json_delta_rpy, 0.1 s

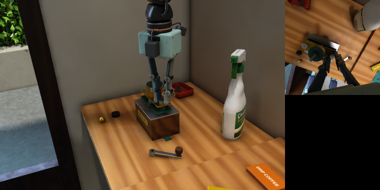R 538 8 131, 0 0 -100, 51 -86 -1, 18. Base. Camera 195 -597 466, 38 82 -43, 89 -45 -7

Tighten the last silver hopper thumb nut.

{"arm": {"rotation": {"roll": 0.0, "pitch": 0.0, "yaw": -1.1}, "grip": 0.07}}
